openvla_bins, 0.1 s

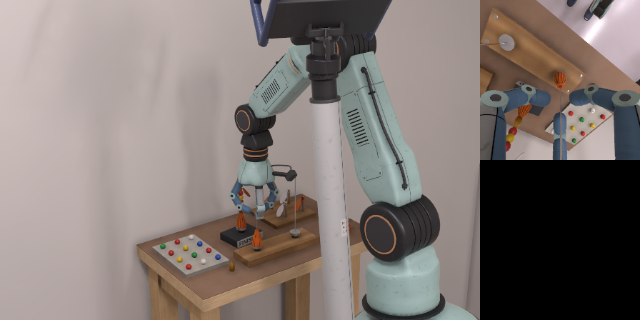R 40 134 1911, 2 93 36, -77 24 -59, 28, tips 0 -22 132, 19 11 133, -19 11 133. Base. Camera 937, -2 -93 -36

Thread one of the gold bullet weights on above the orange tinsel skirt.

128 115 123 128 128 128 50 128 128 128 128 128 128 128 128 128 128 128 128
